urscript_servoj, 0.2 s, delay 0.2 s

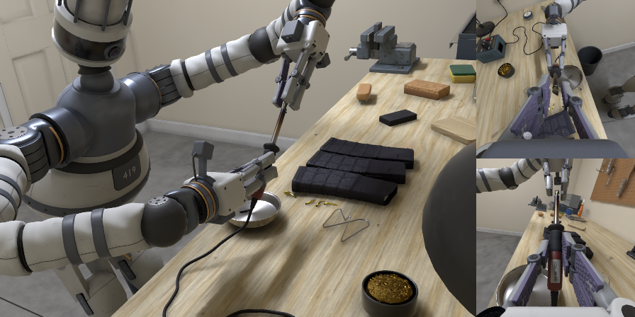R joints 105 56 95 95 -11 -43 87, 476 -70 115, 14 99 -8, 97 -12 19, 20. L joints 125 32 109 70 -51 -83 -55, 475 44 204, 2 -76 -65, -97 15 -21, 18. Torso joints 401. Camera 853 -731 499, -48 76 -43, 86 50 -9
servoj([1.8273, 0.9776, 1.6565, 1.6658, -0.1852, -0.7532, 1.5169]) # right
rq_move(212) # right
servoj([2.1786, 0.5586, 1.8957, 1.2253, -0.8927, -1.4492, -0.9599]) # left
rq_move(217) # left
set_torso([0.401])

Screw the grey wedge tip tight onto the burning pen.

servoj([1.8027, 1.0164, 1.6746, 1.7475, -0.1908, -0.6464, 1.4590]) # right
rq_move(255) # right
servoj([2.2558, 0.5656, 1.7461, 1.1971, -0.7835, -1.4007, -0.1301]) # left
